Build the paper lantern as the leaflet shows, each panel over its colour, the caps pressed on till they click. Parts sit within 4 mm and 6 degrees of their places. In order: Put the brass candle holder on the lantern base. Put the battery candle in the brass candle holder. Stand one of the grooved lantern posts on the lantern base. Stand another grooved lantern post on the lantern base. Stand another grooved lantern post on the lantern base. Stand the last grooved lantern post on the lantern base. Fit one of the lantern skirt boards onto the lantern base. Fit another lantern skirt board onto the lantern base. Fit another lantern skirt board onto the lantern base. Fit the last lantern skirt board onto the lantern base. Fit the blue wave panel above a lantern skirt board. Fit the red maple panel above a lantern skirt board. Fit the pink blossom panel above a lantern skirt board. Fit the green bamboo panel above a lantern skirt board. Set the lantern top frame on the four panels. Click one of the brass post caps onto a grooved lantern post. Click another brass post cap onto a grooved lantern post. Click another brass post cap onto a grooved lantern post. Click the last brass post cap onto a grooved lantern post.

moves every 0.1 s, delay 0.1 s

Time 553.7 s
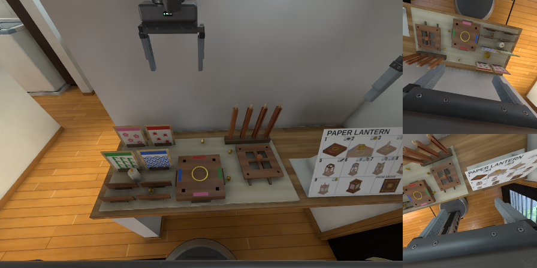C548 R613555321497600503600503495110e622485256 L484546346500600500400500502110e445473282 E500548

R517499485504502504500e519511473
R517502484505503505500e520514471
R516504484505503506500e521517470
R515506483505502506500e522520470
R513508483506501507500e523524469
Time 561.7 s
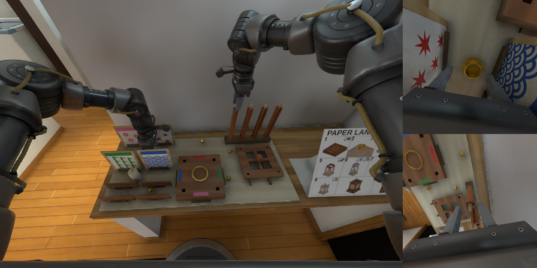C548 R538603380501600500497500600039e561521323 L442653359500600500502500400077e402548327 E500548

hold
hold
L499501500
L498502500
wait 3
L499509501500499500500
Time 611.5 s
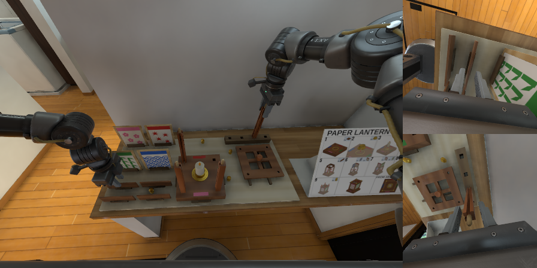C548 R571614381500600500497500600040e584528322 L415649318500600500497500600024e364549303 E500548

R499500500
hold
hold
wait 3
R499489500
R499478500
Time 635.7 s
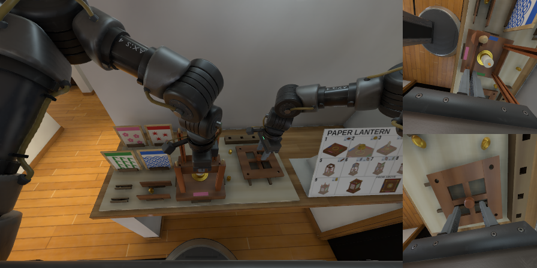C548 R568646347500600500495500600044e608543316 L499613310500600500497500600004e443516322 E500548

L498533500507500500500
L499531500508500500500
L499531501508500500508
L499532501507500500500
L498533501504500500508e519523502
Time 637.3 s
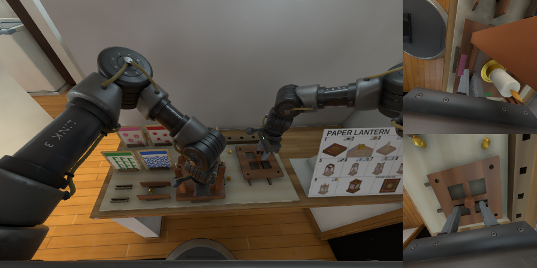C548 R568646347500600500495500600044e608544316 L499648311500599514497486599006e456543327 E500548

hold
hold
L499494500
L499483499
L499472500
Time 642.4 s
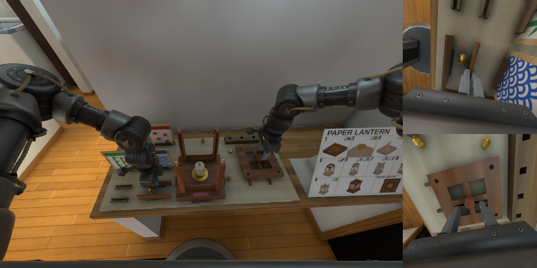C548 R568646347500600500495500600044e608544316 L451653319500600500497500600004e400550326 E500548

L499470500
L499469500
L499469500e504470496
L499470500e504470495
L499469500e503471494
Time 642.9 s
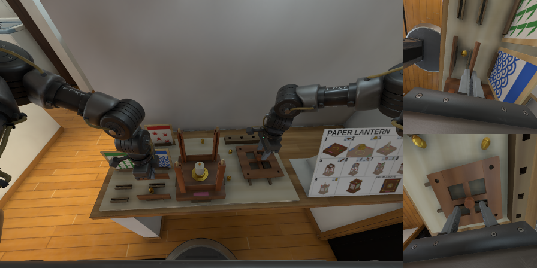C548 R568646347500600500495500600044e608544316 L451638319500600500497500600004e398537324 E500548

L499469500e502473493
L499469500e502473493
L499470500e502473492
L500467501500501500500e502471490
L502459501500505500500e503466486
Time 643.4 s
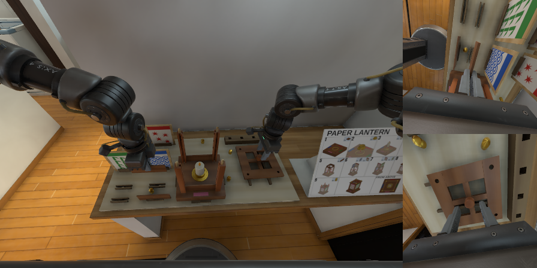C548 R568646347500600500495500600044e608544316 L451622319500600500497500600004e396524319 E500548

L506448502500511500500e506458482
L514443504499523500500
L521445506499534500500
L527454508499542500500
L529465509500546500500
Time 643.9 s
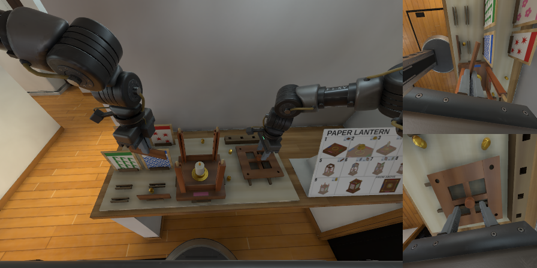C548 R568646347500600500495500600044e608544316 L458596321500600500533500594004e398506311 E500548

L529475509500547500500e534479497
L528480509500547500500e535481498
L528484508500546500500e535485499
L528489507500545499500e534489501
L525499507500541499500
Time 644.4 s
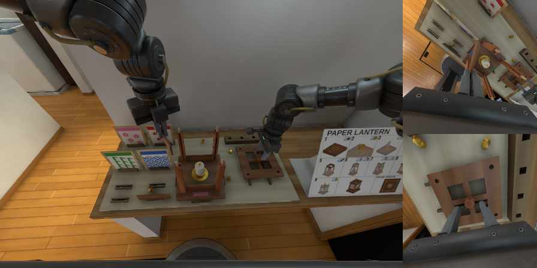C548 R568646347500600500495500600044e608544316 L472584324500600499591501542004e411496309 E500548

L519508507500533499500
L511517504500520500500
L504520502501510500500
L500516500
L499508500
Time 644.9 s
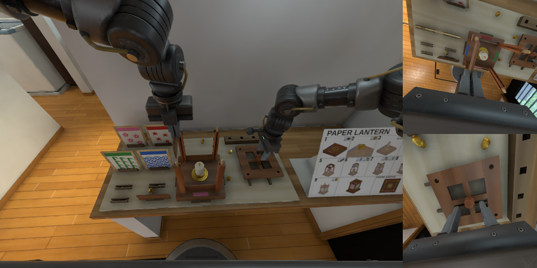C548 R568646347500600500495500600044e608544316 L480590326500600500600501503004e421497311 E500548

L499503499
hold
hold
hold
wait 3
L498506501
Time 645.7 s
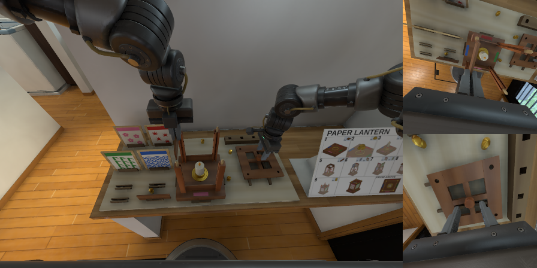C548 R568646347500600500495500600044e608544316 L480591326500600500600500503004e421498312 E500548

L498512501500500499500
L498517500
L498517500
L499516500
L499512500
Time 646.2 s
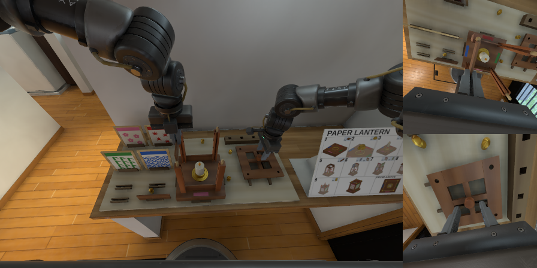C548 R568646347500600500495500600044e608544316 L480597326500600500600500503004e421502315 E500548

L499508500500500500500
hold
hold
L499500500
hold
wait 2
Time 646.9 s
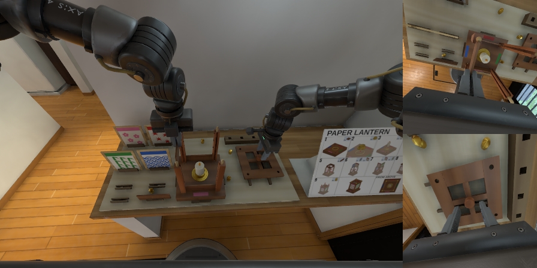C548 R568646347500600500495500600044e608544316 L480599326500600500600500503004e421504316 E500548

L499515500500500500508e508506505
L499529500e513515510
L499542500
L499544501500500499500
L498543500500500497500
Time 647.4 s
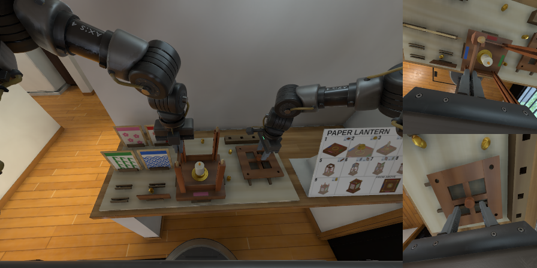C548 R568646347500600500495500600044e608544316 L480611327500600500600500503004e424509320 E500548

L499537500500500495500
L499534499501500493500
L499531500501500492500
L499531500501500492508e491526507
L500532500500500493500
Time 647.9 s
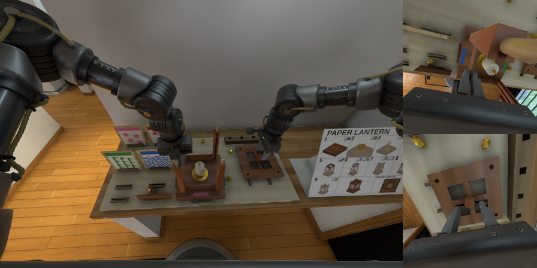C548 R568646347500600500495500600044e608544316 L480628327509600500600491503005e420525326 E500548

L500533500500500496508
L500532500
L500528500
L500524500
L500519500
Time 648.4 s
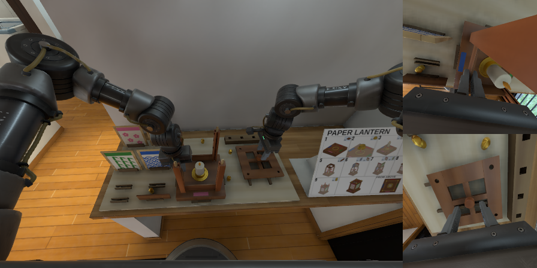C548 R568646347500600500495500600044e608544316 L480642326513599500599487503006e418538329 E500548

L499515500
L499510500
hold
hold
hold
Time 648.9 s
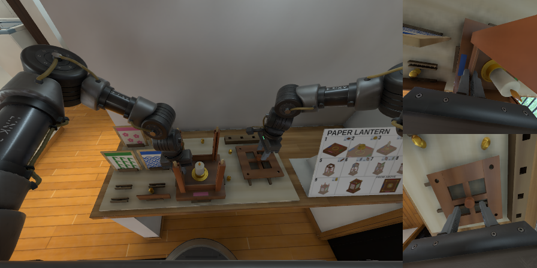C548 R568646347500600500495500600044e608544316 L480648326514599500599486503006e419543330 E500548

L499501501500500499512
hold
hold
hold
L500494500
L500483499
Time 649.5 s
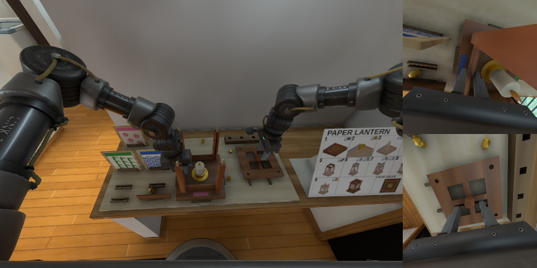C548 R568646347500600500495500600044e608543316 L480648327514599500599486503018e418543330 E500548

L499473500e505473496
L499469500e503470495
L499466500
L498465500500499500500
L493468500500494501500
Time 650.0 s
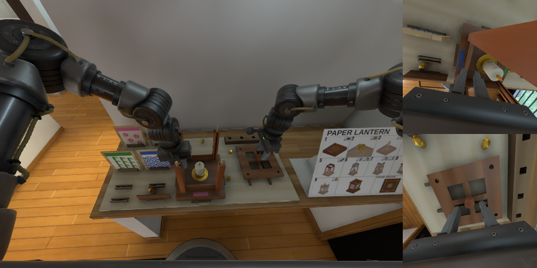C548 R568646347500600500495500600044e608544316 L480633326515599500599485503018e417532328 E500548

L486472499499486501500
L477481497499476502506
L469493495499466503500e488489493
L466504492499460503500e491496496
L466512488498458503500e492504499
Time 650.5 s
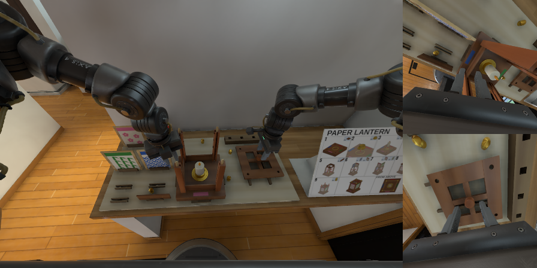C548 R568646347500600500495500600044e608543316 L470623325510599504591489539024e410523323 E500548

L469518483497457503500e495508502
L472522479496456503500
L475524476496457503500
L478526473497457502500
L481529471497460501500
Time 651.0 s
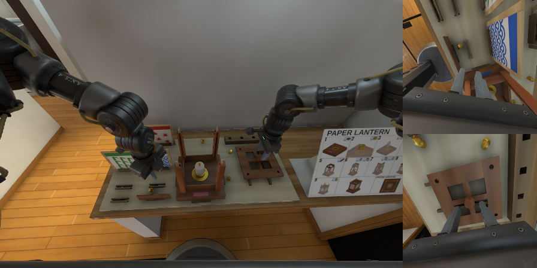C548 R568646347500600500495500600044e608544316 L456633316502600504541496591024e404528324 E500548

L485532472497465501500e508526509
L490532478497474500500e511526508
L495527489499486500500e508525507
L498519496e502526504
L499512499e501518503
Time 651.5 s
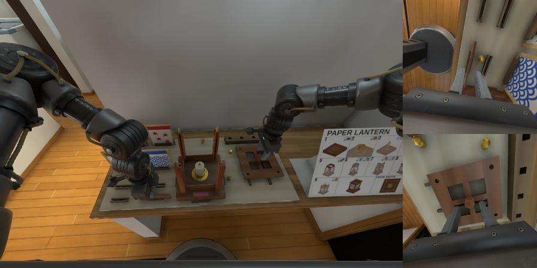C548 R568646347500600500495500600044e608544316 L451647306500600501497499600024e405541327 E500548

Le503509502
L499502501
hold
hold
hold
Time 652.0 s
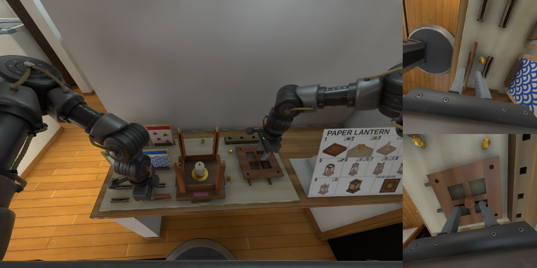C548 R568646347500600500495500600044e608544316 L451649306500600501497499600024e403546327 E500548

L500508500499500500500
L500516499
L500519499
L499515500
L499510501
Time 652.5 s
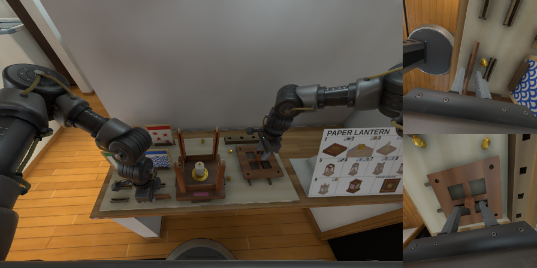C548 R568646347500600500495500600044e608544316 L451654305500600500497500600024e404551327 E500548

L499506501
L499504500
hold
L499501500
L499500500500500500476
hold
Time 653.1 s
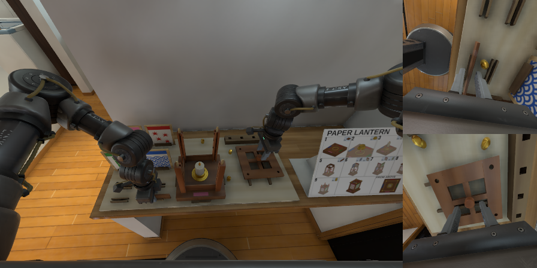C548 R568646347500600500495500600044e608544316 L451656305500600500497500600024e404554327 E500548

hold
hold
hold
hold
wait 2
L499490500
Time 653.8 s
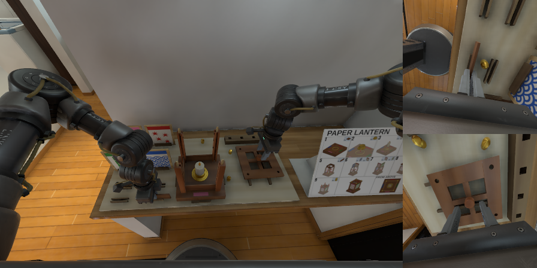C548 R568646347500600500495500600044e608544316 L451656305500600500497500600004e404553327 E500548

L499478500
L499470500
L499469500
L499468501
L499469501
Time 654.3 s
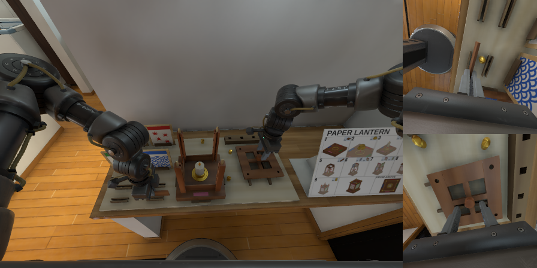C548 R568646347500600500495500600044e608544316 L451646305500600500497500600004e403544327 E500548

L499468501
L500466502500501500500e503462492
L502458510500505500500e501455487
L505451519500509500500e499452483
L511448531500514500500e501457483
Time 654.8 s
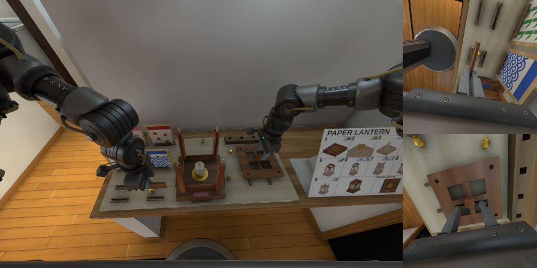C548 R568646347500600500495500600044e608544316 L452628307500600500500500600005e401526322 E500548

L516450540499519500500e508463486
L522454546499524500500e518468491
L527457547500528500500e529472495
L534460544501532500500e539475498
L540462539501535500500e548476499
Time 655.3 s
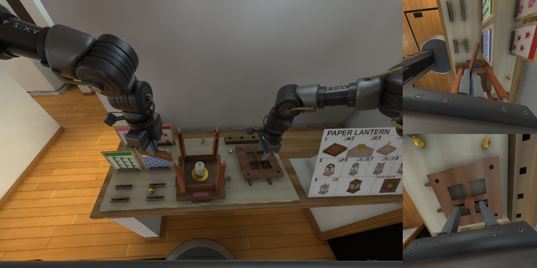C548 R568646347500600500495500600044e608544316 L461603326500600499533501594004e404509315 E500548

L546465530500537500500e555477498
L552467521500538499500e560478495
L558470509501539499500
L561475497501539499500
L562483485500537500500
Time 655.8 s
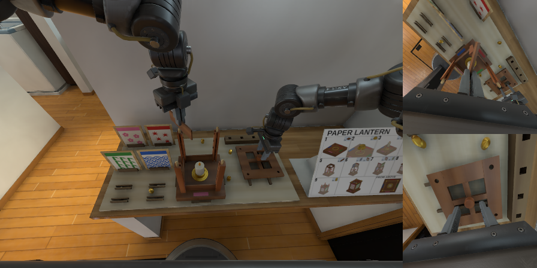C548 R568646347500600500495500600044e608544316 L486585339500600499583500556004e429498312 E500548

L559493478500533500500
L549507476500526499500
L536519480500519499500
L519525488500511499500
L507524495
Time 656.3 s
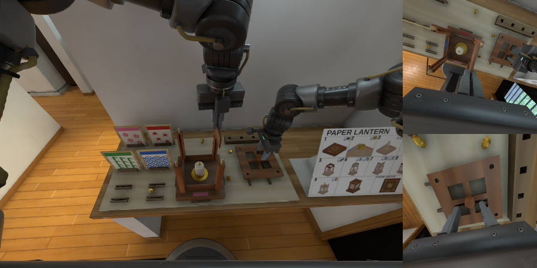C548 R568646347500600500495500600044e607544316 L512584329500600500600500507004e452496308 E500548

L500516498500501499500e509507503
L499509499
hold
hold
hold
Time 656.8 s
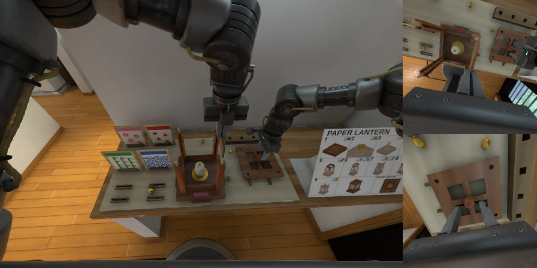C548 R568646347500600500495500600044e608544316 L515591327500600500600500503004e455499310 E500548

hold
hold
hold
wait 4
L498507500
L499513500
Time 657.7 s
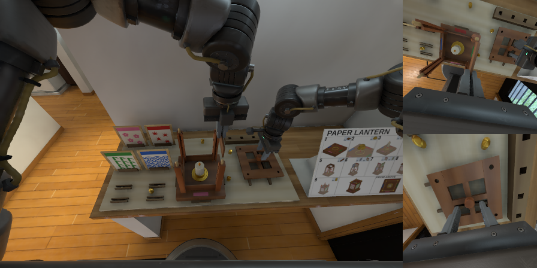C548 R568646347500600500495500600044e608544316 L515591328500600500600500503004e455499310 E500548

L499517500
L499517501
L498515500
L498513499
hold
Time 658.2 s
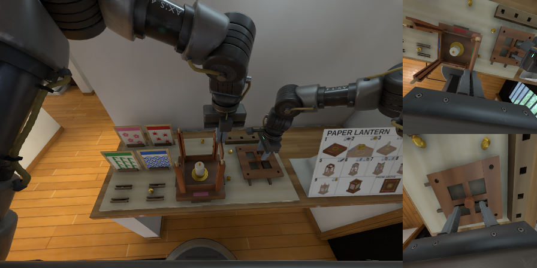C548 R568646347500600500495500600044e608544316 L515598328500600499600500503004e455504313 E500548

L499503500
hold
hold
L499515500500500500508
L499529500
L498542500
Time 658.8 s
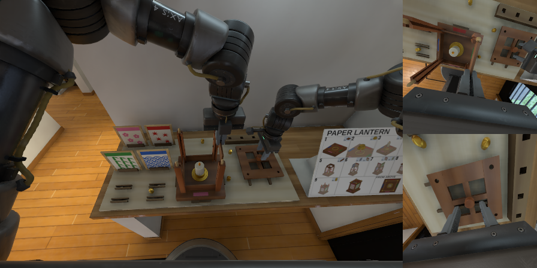C548 R568646347500600500495500600044e608544316 L515601328500600500600500503004e456506314 E500548

L499544500
L499542499501500498500e510527510
L499537500501500496500e504525510
L499533500501500493500e495523511
L499532500500500491500
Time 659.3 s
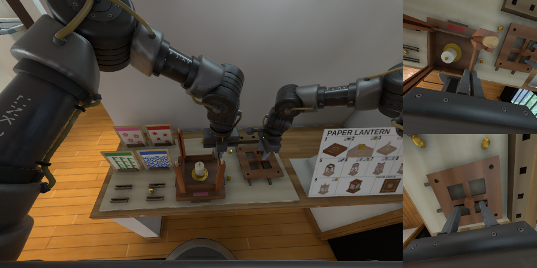C548 R568646347500600500495500600044e608544316 L515621328502600500600498503004e458519320 E500548

L499531500500500492508
L500531500500500493500
L500532500501500496508
L500532500
L500528500500500499500
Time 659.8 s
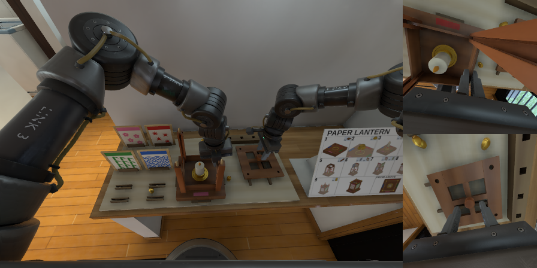C548 R568646347500600500495500600044e608544316 L515634328513599500599487503006e454531326 E500548

L500524500
L499519500
L499515500
L500509500
L500504500
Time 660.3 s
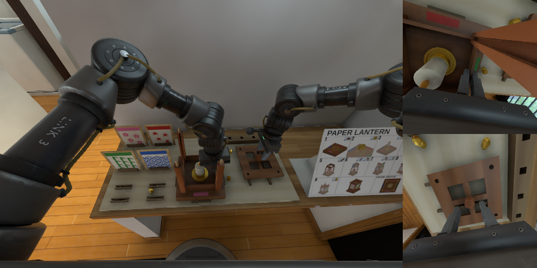C548 R568646347500600500495500600044e608544316 L515647328513599500599487503006e455540327 E500548

hold
hold
L499502500500500499512
hold
hold
L499501500
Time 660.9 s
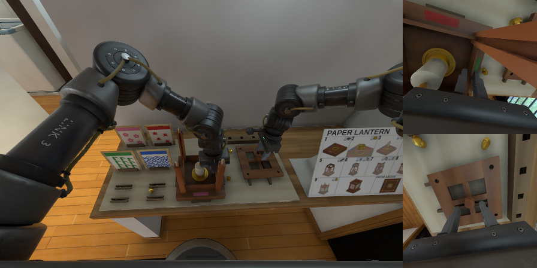C548 R568646347500600500495500600044e608544316 L515648328514599500599486503018e455541327 E500548

L499493500
L499482500
L499471500
L499467499
L499465500
